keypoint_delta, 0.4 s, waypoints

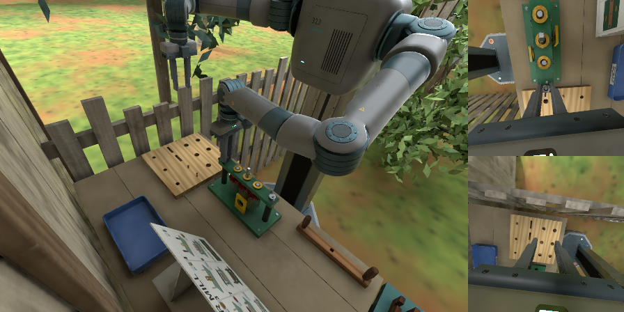R -182 388 861, 0 100 0, 74 0 68, 45. L 18 541 610, 0 100 0, -69 0 -73, 20. Base. Camera 683, 6 66 75, 100 -9 0

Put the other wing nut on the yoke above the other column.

R500500500500500499499500500 L500503500464500499536499499 B501500500
